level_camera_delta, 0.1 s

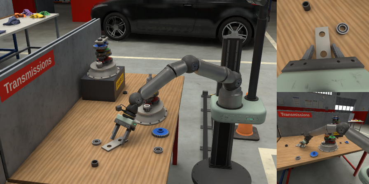R -119 842 1367, -43 78 -45, -72 0 69, 62. Camera 863, -1 39 92, 100 2 0

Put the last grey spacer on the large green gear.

R511500512493500507500
